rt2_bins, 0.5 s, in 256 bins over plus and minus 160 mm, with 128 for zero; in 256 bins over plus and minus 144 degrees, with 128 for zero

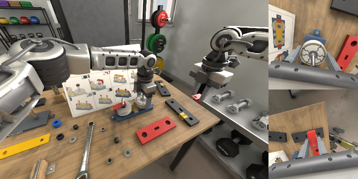R 438 -266 123, 0 0 -100, -91 -42 0, 25. L 490 -47 48, 0 0 -100, -91 -42 0, 75. Base. Head 0 36. Camera 128 0 379, 81 0 -58, -1 -100 0

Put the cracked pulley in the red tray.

0 128 128 128 128 128 128 253 128 128 154 128 128 128 103 128 128 128 128 128
